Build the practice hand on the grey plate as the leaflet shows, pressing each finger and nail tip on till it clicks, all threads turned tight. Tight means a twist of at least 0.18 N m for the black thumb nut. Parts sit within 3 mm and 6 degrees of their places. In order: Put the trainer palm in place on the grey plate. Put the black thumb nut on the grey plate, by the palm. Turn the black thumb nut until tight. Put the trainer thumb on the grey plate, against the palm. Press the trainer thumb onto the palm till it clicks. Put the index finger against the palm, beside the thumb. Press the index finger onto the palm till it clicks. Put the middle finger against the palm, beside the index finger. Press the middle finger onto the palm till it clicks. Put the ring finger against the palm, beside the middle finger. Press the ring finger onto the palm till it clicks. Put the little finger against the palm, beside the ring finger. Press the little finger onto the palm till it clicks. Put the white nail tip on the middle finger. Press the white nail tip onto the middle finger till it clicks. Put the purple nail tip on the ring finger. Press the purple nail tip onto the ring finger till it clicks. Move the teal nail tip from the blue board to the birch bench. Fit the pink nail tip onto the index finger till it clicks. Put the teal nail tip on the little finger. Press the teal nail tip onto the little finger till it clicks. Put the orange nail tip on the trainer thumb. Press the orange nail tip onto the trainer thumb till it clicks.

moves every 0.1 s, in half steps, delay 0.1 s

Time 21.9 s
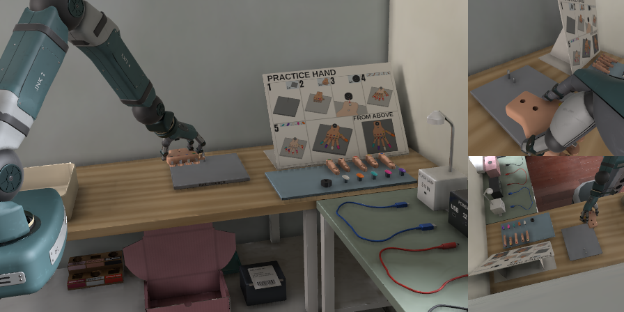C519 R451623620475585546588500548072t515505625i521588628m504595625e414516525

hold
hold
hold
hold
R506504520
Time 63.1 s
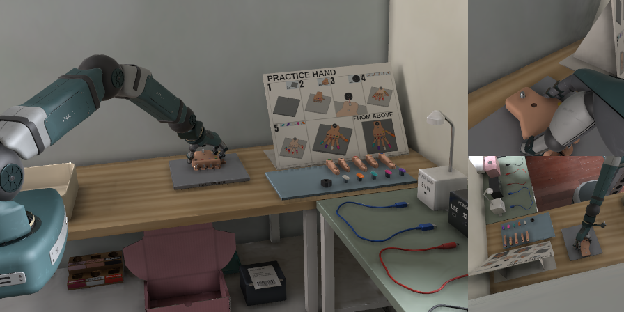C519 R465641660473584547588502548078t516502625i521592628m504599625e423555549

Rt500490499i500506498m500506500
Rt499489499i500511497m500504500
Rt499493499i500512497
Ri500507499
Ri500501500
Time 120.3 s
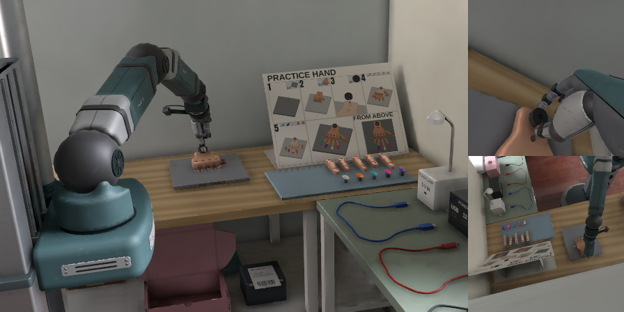C519 R464636672500600500520500598011t510529625i519566626m507545569e446552562

Ri498486496
Rt502498500i498502500
Rt501495500i500505500
Rt499496500i502504500
Rt493498500i507502500
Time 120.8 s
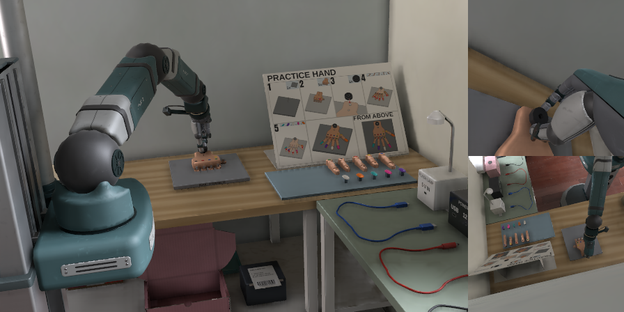C519 R464636672500600500520500598017t515525624i515569625m507545569e446552562

Rt487503500i513497500
Rt484507500i514493500
Rt489509500i510492500
Rt498510500i502491499
Rt507513499i495488497
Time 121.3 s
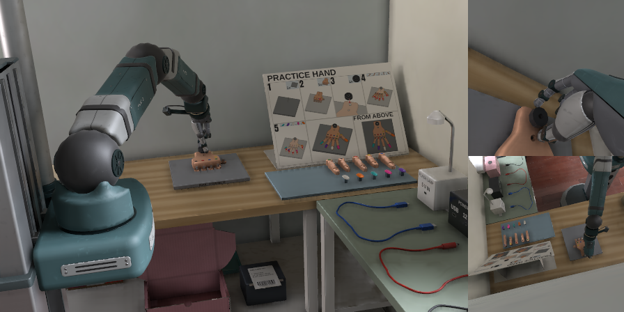C519 R464636672500600500520500598009t497530625i531563625m507545569e446552562

Rt511514498i492486496
Rt512508499i493489497
Rt512507499
Rt513508499i494489496
Rt513509498i494489496
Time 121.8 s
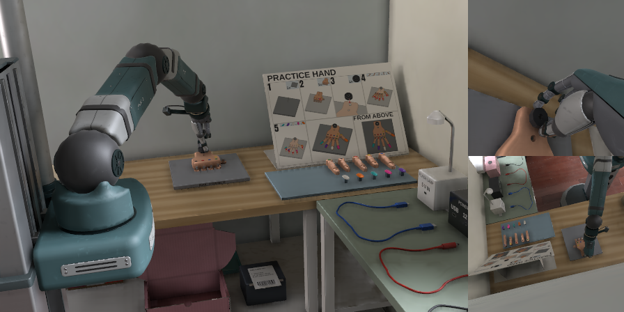C519 R464636672500600500520500598005t502533625i528562626m507545569e446552562

Rt514510497i493489495
Rt514511496i493489495
Rt514512496i493488495
Rt514513496
Rt514514496i497487496
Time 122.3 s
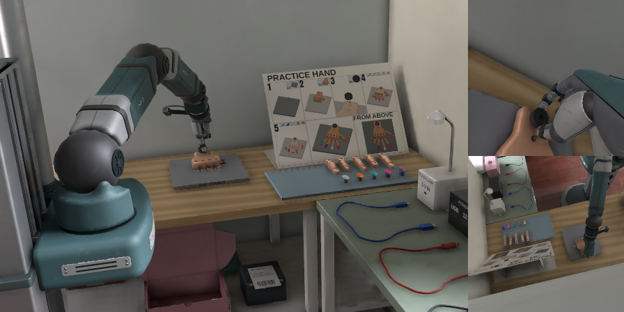C519 R464636672500600500520500598010t506530624i519565625m507545569e446552562

Rt509498500i497502500
Rt508495500i498505500
Rt506495500i499505500
Rt497497500i504502500
Rt489501500i510499500
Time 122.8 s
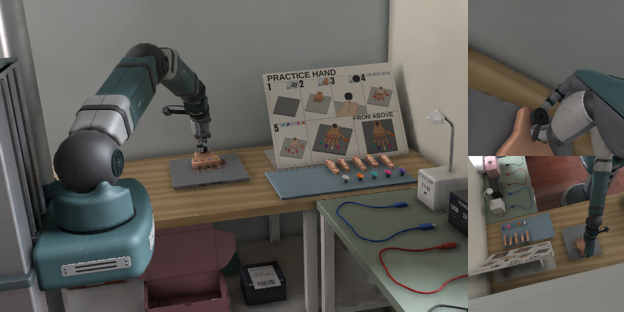C519 R464636672500600500520500598018t514524624i515570625m507545569e446552562

Rt485506500i515494500
Rt486508500i513493500
Rt495509500i506491499
Rt504512500i497489498
Rt511514499i493486496
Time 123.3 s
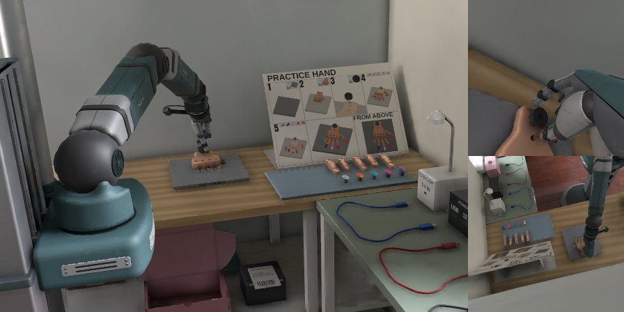C519 R464636672500600500520500598006t498532624i532562625m507545569e446552562

Rt513509500i493489497
hold
Rt511507499i493490497
Rt512508498i493489496
Rt514508497i493489495
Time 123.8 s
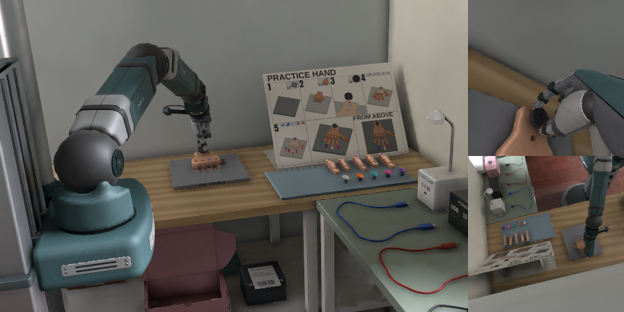C519 R464636672500600500520500598004t501534624i527562626m507545569e446552562

Rt515509497i493489495
Rt516510497i493489496
Rt517511497i494489496
Ri495488496
Rt512497501i495502500
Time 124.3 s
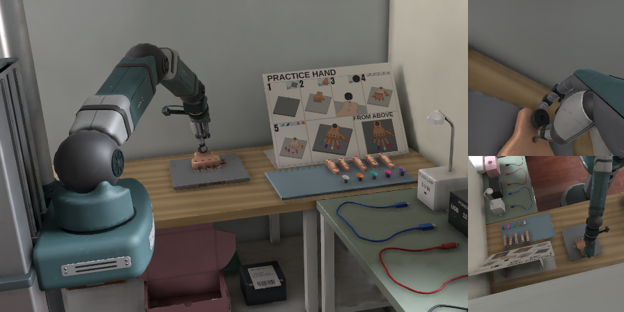C519 R464636673501600500519500598010t504530623i519565625m507545569e445552562

Rt511495501i496504500
Rt510495501i498506500
Rt501497500i502503500
Rt492500500i508500500
Rt486504500i513496500
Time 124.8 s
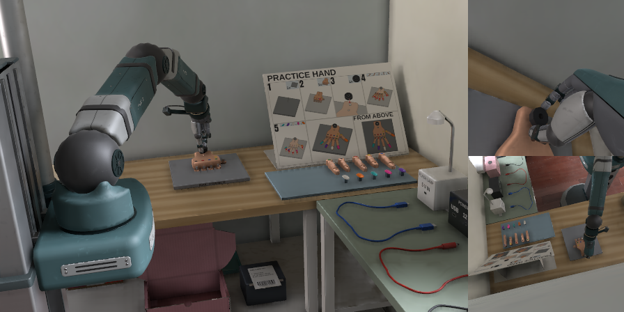C519 R464636672500600500520500598019t512524624i518570626m507545569e446552562

Rt485508500i514493500
Rt491509499i509492499
Rt501511499i501490498
Rt509513499i494487497
Rt511513499i492486496
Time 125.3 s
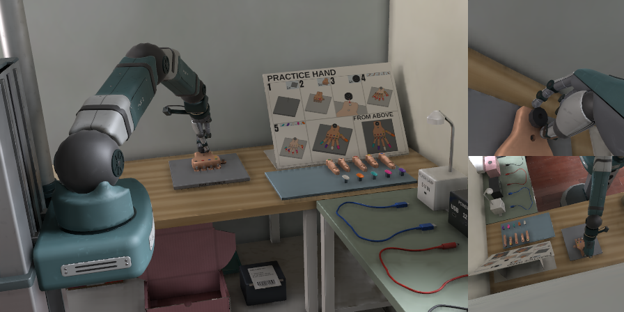C519 R465636672500600500520500598003t500535624i531561625m507545569e446552562

Rt512508500i493489497
Ri493489496
Rt512508499i493489496
Rt514508497i493489495
Rt515509497i493489495
Rt516510497i493489496
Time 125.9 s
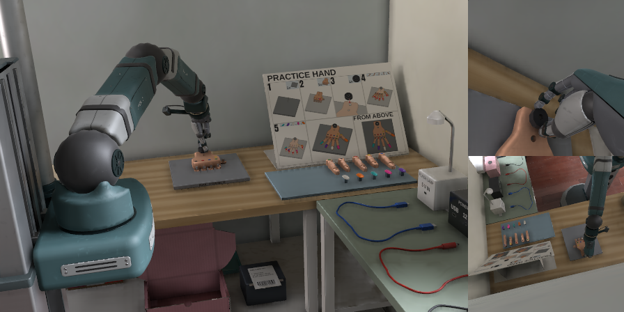C519 R464636672500600500519500598006t502533624i525563625m507545569e446552562

Rt516511497i494488496
Ri495487496
hold
Rt510497501i496503500
Rt510494501i497506500
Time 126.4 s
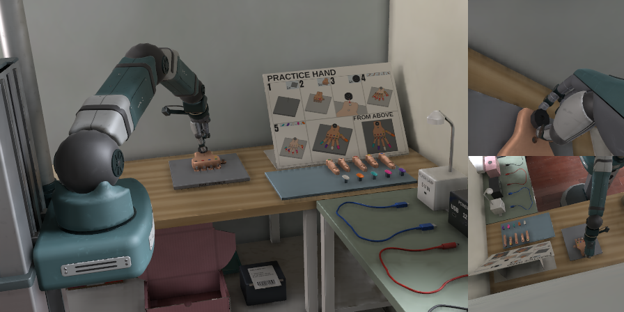C519 R464636673501600500519500598011t505529624i517565626m507545569e445552562

Rt508495500i498505499
Rt498498500i505502500
Rt489502500i512498500
Rt485506500i515494500
Rt488509500i511492500
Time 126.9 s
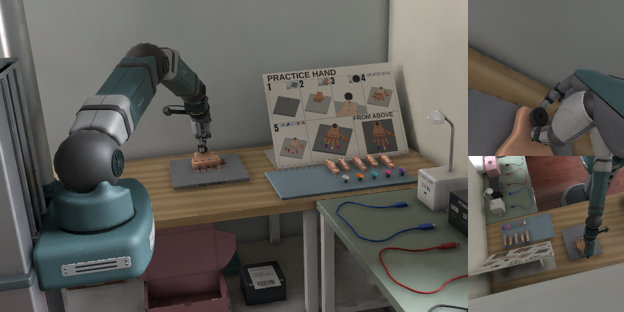C519 R464636672500600500520500598017t506525625i524569626m507545569e446552562

Rt496510500i503491499
Rt506513499i496488498
Rt511514498i493486496
Rt512508499i493488496
Rt512507499i494489496
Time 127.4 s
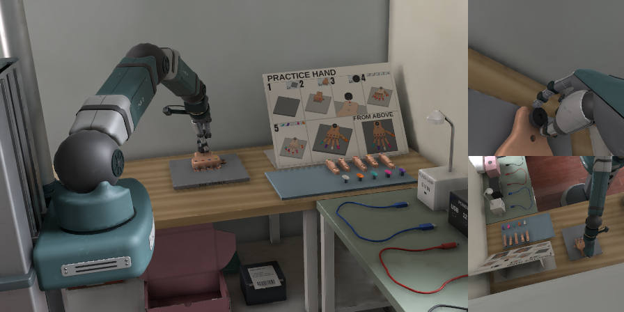C519 R465636672500600500520500598002t500536624i530561626m507545569e446552562

Rt512507499i493489496
Rt513508498
Rt515508498i493489496
Rt516509497i493489495
Rt517509497i493489495
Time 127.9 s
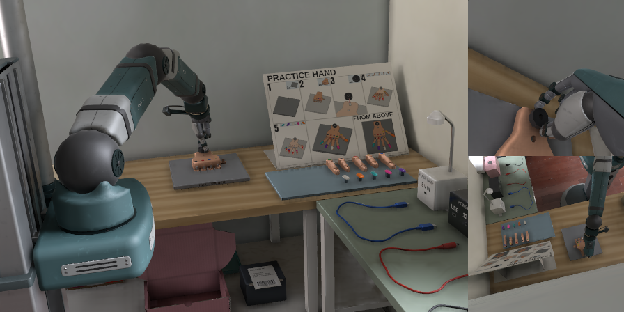C519 R464636673500600500520500598005t501534623i524563626m507545569e446552562

Rt517510497i494488495
Rt518510498i496487496
Rt512497501i496502500
Rt511495501i498504500
Rt508494501i499505500
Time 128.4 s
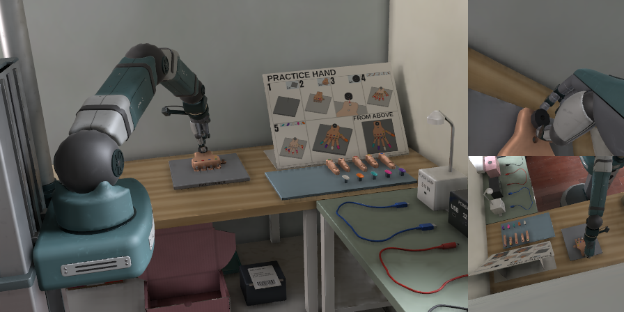C519 R464636672500600500519500598013t509528624i515567625m507545569e446552562

Rt500497500i503503500
Rt491500500i510500500
Rt485505500i514495500
Rt486508500i514492500
Rt493509500i507491499
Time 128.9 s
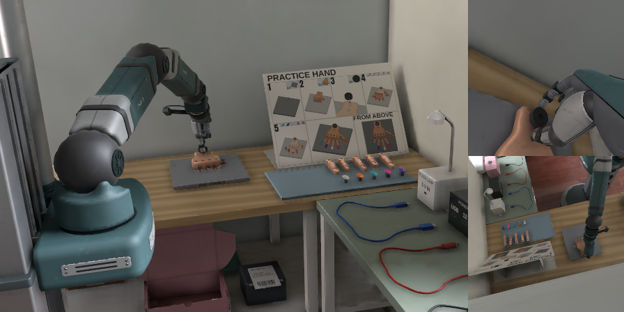C519 R464636672500600500520500598015t503526624i527568626m507545569e446552562

Rt503511499i499489498
Rt509514499i493487497
Rt511513498i492486496
Rt512508500i493489497
Rt512508499
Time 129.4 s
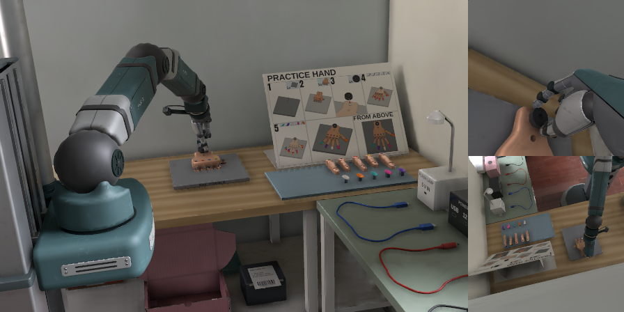C519 R464636672500600500520500598003t501535624i529561626m507545569e446552562

Rt513508498i493489495
Rt513509497i492489495
Rt514510497i492489495
Rt515510497i493489496
Rt515511497i494488496
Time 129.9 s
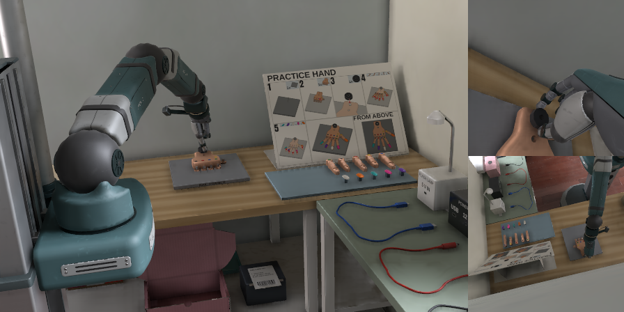C519 R464636673500600500519500598008t503531623i522564625m507545569e446552562

Rt516512497
hold
Rt511509498i498491497
Rt510500500i498500499
Rt510494501i498506500
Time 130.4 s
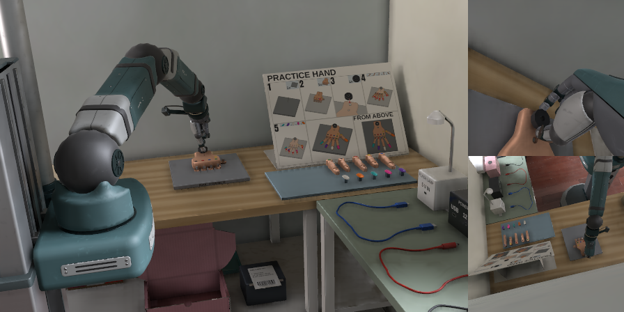C519 R464636673501600500519500598012t506528623i516566625m507545569e445552562

hold
hold
hold
hold
hold
Rm500499503
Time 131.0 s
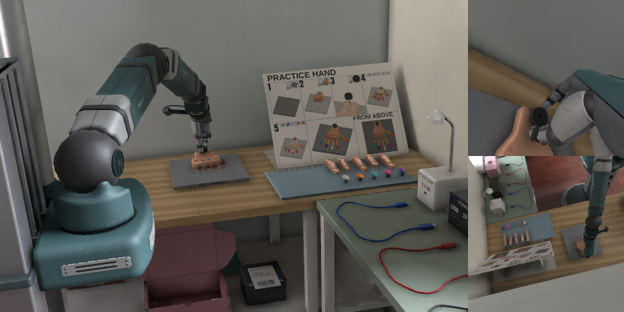C519 R464636672500600500520500598020t515523624i515571625m507545569e446552562

Rm499499505
Rm499499505
Rt500495500i500504500m500500502
Rm500500501
hold
hold
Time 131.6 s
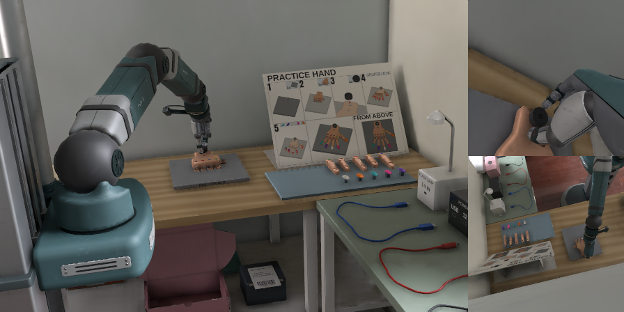C519 R464636672500600500520500598025t515519624i515575625m506543574e446552562

R500490500
R500474500
R500464498
R500464498
R500474500
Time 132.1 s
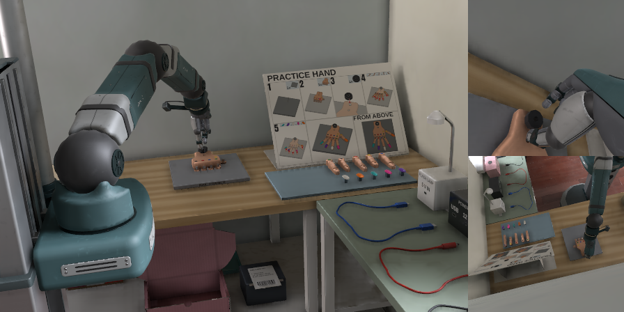C519 R464631672500600500520500598026t515518624i515575625m506543574e445549561

R500486500
hold
hold
hold
R517500488500506502500t501507500i500495500
R536500473502512504500
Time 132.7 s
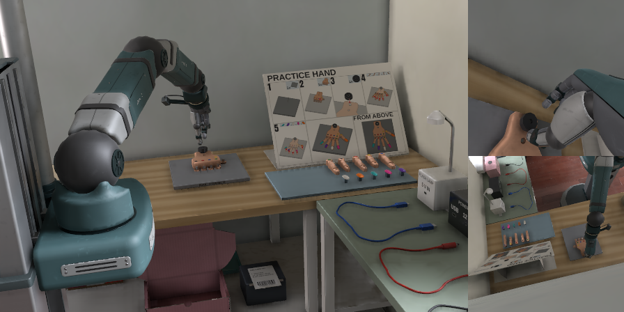C519 R465629672500600500520500598026t515519624i515575625m506543574e446547561

R560498455505520506500i500495500
R577498441505526508500t500504500i500495500
R590498432507530507500t500503499i500496499
R600498427507532507500t500502500i500497500
R604496423507532507500t500504499i500495499
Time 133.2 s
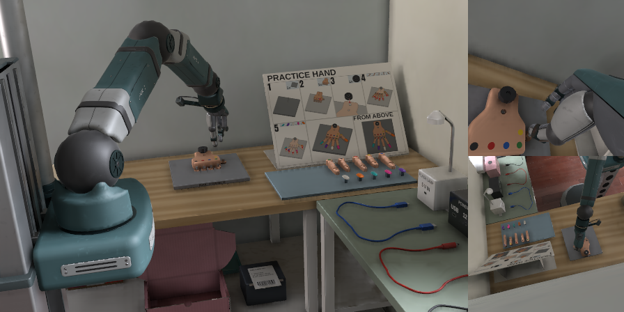C519 R482628659495600506540497592013t516527624i516567625m506543574e453536552

R606498423507532507500t500498500i500501500
R606498421509534507500t500504499i500496499m500500499
R606498423509534507500t500498500i500501500m500500501
R608498428509534507500t500504499i500496499m500500499
R611498436511536509500t500508498i501492498m500500497
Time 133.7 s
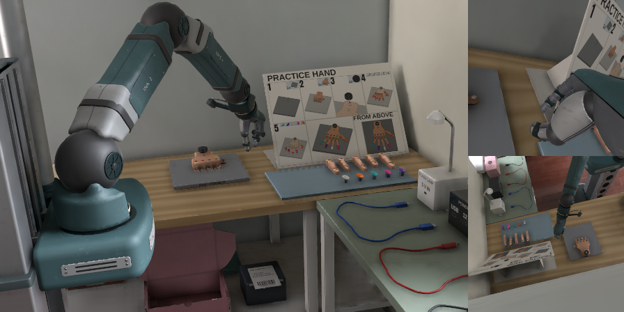C519 R508628640490598516565494576011t516528624i516565625m506543574e463529543

R616498452513538511500t500511497i501489497
R620498468515538511500i501492498m500500497
R620500475515538513500t500492502i499508502m500500502
R619500478517540513500t499489503
R618498476519540512500
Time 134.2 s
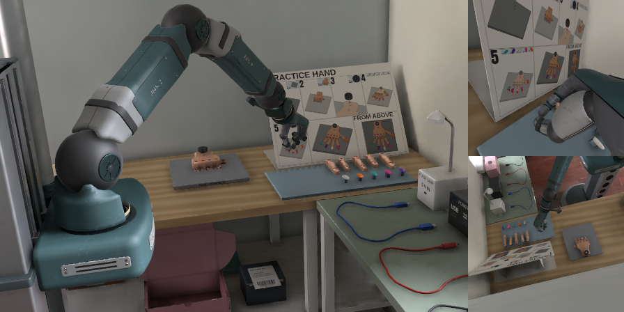C519 R537627632488594531587495549003t516534622i516560624m506543572e475534539

R617498478519538510500m500500502
R607500479517534511500
R591500482517528509500
R567498486512522505500
R545498490508514503500
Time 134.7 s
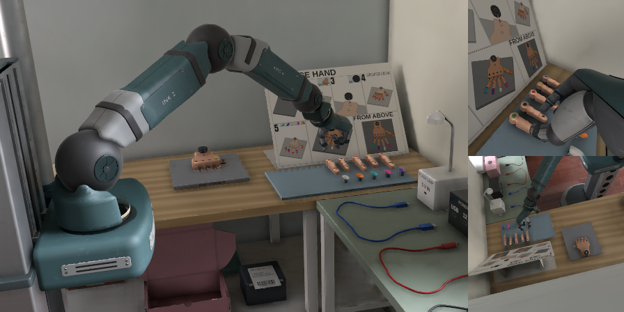C519 R563627628491587548598499521012t515527624i516566625m506543574e485544538

R523500492
R510500497502502500500
R502500498
hold
B501500500
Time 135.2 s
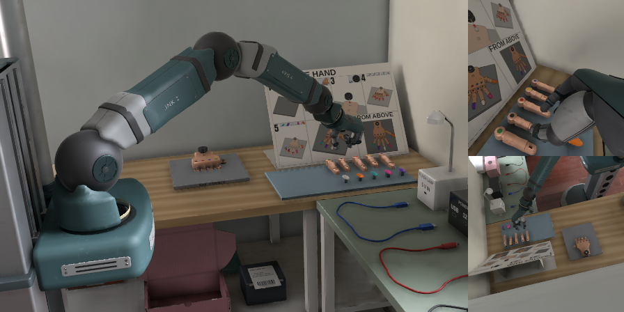C519 R567627627492586551599500517013t515527624i516566625m506543574e486545537

B509500497
B522500494
B532500490
B529500489
B517500493
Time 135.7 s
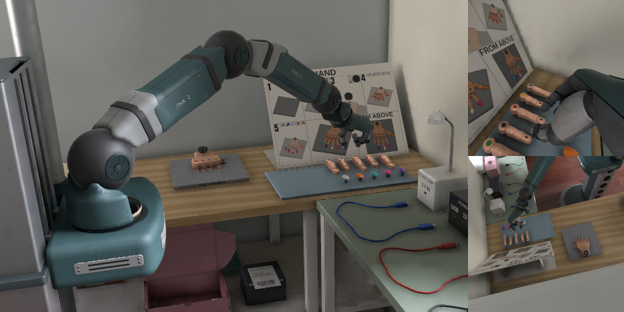C519 R578627627492586551599500516013t515527624i516566625m506543574e497545538

B513500500
B522500507
B531500510
B529500507
B516500504
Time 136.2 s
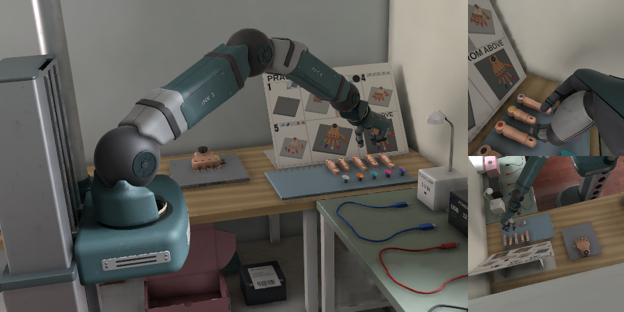C519 R588627630492586551599500516013t515527624i516566625m506543574e507545541

hold
hold
hold
hold
hold
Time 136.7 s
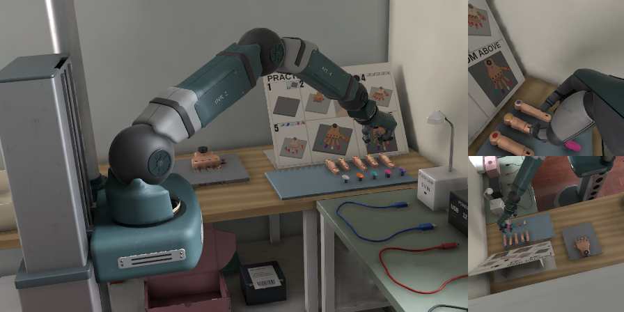C519 R590627631492586551599500517013t515527624i516566625m506543574e508545541

hold
hold
hold
hold
R498512504
R497524512
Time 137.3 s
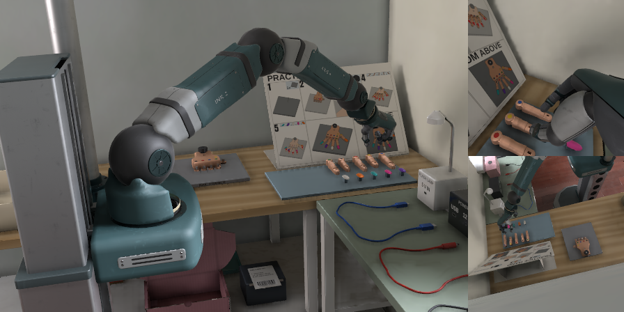C519 R589627631492586551599500517013t515527624i516566625m506543574e508546541

R496538520502500502500
R494542525504500502500
R494538521
R495526514
R499512506502500500500
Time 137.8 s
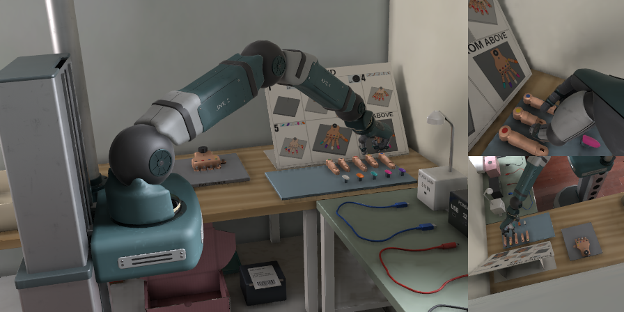C519 R588636636491585552598500517013t515527624i516566625m506543574e509554545

hold
hold
hold
R506504505
R513512511502502500500
R515520513
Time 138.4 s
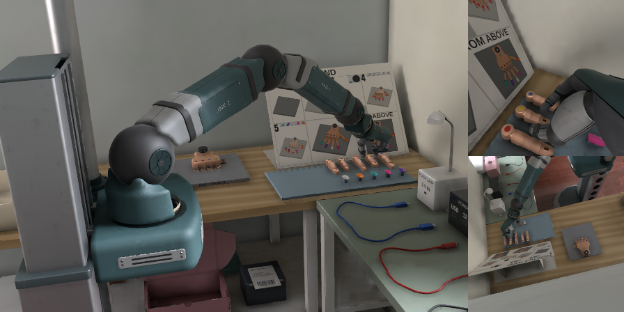C519 R589637637491584553599500517013t515527624i516566625m506543574e510557546

R513526511
R506524505
R502522502
R500516500
R500512500
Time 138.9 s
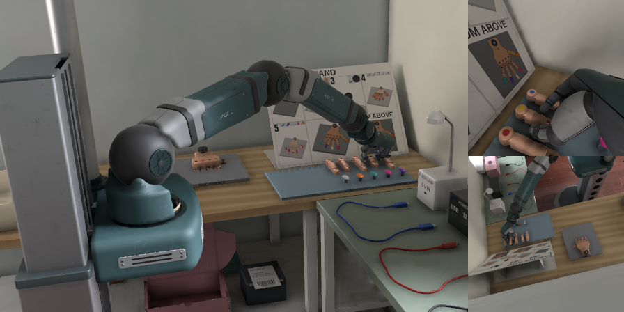C519 R591643639491584553599500516013t515527624i516566625m506543574e511564547

hold
hold
hold
Rt500505500i499497500
hold
Ri500497500
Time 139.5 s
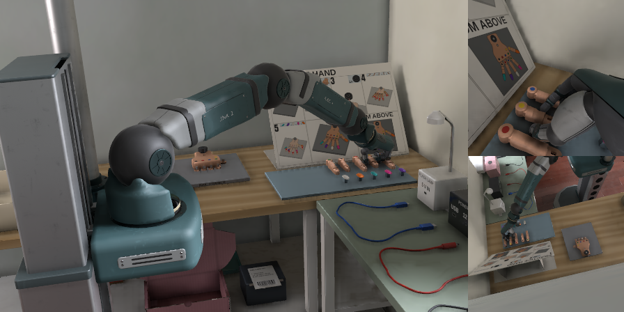C519 R591644639491584554599500516010t515529624i515565625m506543574e511564547

Rt500504500i500496500
Rt500499500i500500501
Rt501504499i501496499m500500499
Rt501509497i501491497m500500497
Rt501512497i502488496
Rm500500497
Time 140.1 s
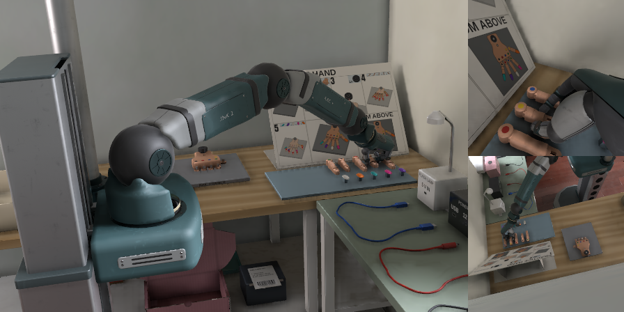C519 R591644639491584554599500516005t515532624i515562625m506543572e511564547

Rt501512497m500500497
Ri501489496m500500497
Rm500500497
Rm500500497
R500490500
